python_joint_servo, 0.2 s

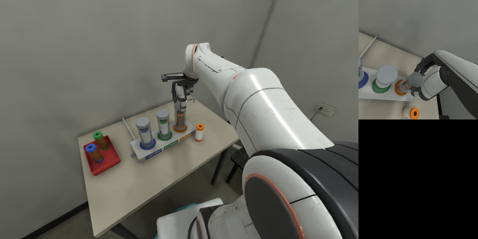R joints 8 -12 109 -8 56 -26, 562 -28 207, -1 0 -100, 100 1 -1, 52, tips 22 29 177, 34 102 178, 8 103 178, -14 60 80, -31 60 73. Torso joints 315. Camera 21 133 609, 72 -21 -67, -28 -96 0
arm.servo_j([0.134, -0.213, 1.901, -0.145, 0.969, -0.453])
arm.gripper.move(0.052)
arm.move_thumb(0.022, 0.029, 0.177)
arm.move_index(0.034, 0.102, 0.178)
arm.move_middle(0.008, 0.103, 0.178)
arm.move_ring(-0.014, 0.060, 0.080)
arm.move_little(-0.031, 0.060, 0.073)
torso.move(0.315)

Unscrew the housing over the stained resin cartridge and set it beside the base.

arm.servo_j([0.214, -0.176, 1.867, 0.071, 1.042, -0.883])
arm.gripper.move(0.037)
arm.move_thumb(0.025, 0.069, 0.165)
arm.move_index(0.032, 0.083, 0.173)
arm.move_middle(0.008, 0.084, 0.171)
arm.move_ring(-0.014, 0.060, 0.079)
